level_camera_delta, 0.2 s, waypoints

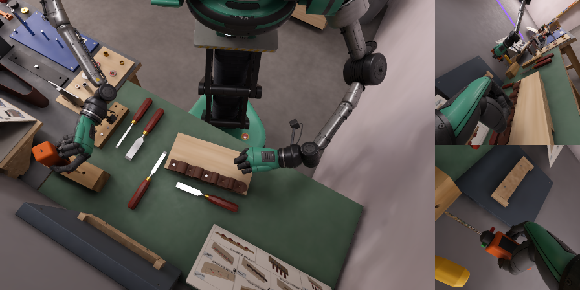R -411 674 189, -85 0 -52, 52 -2 -85, 37, tips 15 20 124, 24 71 125, 7 71 125, -10 43 56, -22 42 51. L 101 803 226, -50 86 0, 86 50 1, 0, tips 21 -44 81, 18 -48 125, 6 -44 74, -10 -40 66, -22 -39 60. Base. Camera 1732, 3 94 33, 100 -4 0

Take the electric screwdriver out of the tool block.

R501516501503500496486t501520496i498490498m499490497r500500500l500500500 L501499500t500499500i499500500r500500500l500500500 B500500500
